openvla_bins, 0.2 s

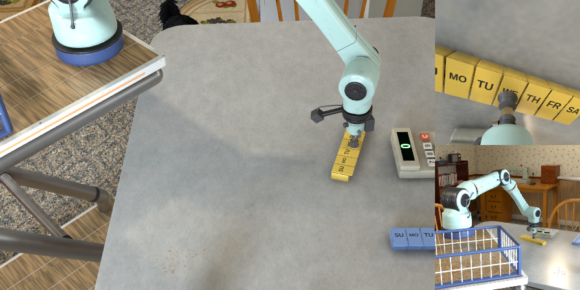R 330 6 1562, 8 74 66, -21 -64 74, 40. Camera 1086, -7 -74 -67

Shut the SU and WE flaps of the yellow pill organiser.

128 122 122 128 128 128 255
